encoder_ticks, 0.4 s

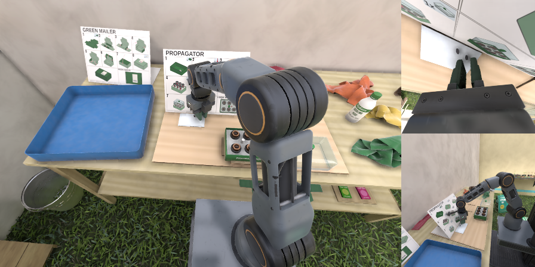R joints -25 24 98 0 59 -12, 482 197 39, 0 0 -100, 60 -80 0, 13. Torso joints 218. Base. Camera 13 171 553, 59 3 -81, 6 -100 0
1763,2318,3158,2045,2717,1913,13,218,0,0,2048

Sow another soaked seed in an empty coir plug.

1763,2331,3170,2045,2692,1907,13,218,0,0,2048
